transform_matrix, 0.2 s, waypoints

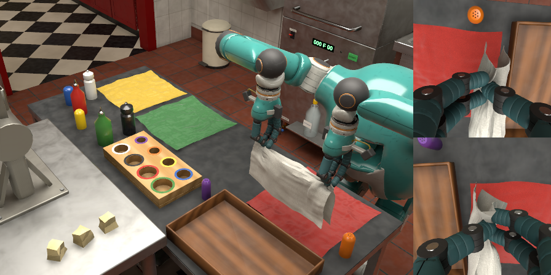R 479 -104 208, 2 0 -100, -100 -1 -2, 0, tips 0 5 141, 12 15 144, -12 12 146. L 469 106 210, 3 -1 -100, 100 0 3, 0, tips 0 8 144, 12 -1 144, -12 -1 146. Base. Camera 1233 515 902, -55 -61 -57, -75 66 0
right matrix: 0.009 -1.000 0.022 0.479 -1.000 -0.009 0.004 -0.104 -0.004 -0.022 -1.000 0.208; gripper: 0.000; thumb: 0.000 0.005 0.141; index: 0.012 0.015 0.144; middle: -0.012 0.012 0.146
left matrix: 0.000 1.000 0.031 0.469 1.000 0.000 -0.008 0.106 -0.008 0.031 -0.999 0.210; gripper: 0.000; thumb: 0.000 0.008 0.144; index: 0.012 -0.001 0.144; middle: -0.012 -0.001 0.146
base: 0.000 0.000 0.000

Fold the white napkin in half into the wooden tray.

right matrix: 0.000 -1.000 -0.003 0.503 -1.000 0.000 0.003 -0.099 -0.003 0.003 -1.000 0.214; thumb: 0.000 0.024 0.128; index: 0.012 0.001 0.138; middle: -0.012 -0.012 0.135
left matrix: 0.001 1.000 0.008 0.492 1.000 -0.001 -0.003 0.114 -0.003 0.008 -1.000 0.215; thumb: 0.000 -0.017 0.128; index: 0.012 0.016 0.134; middle: -0.012 0.019 0.133
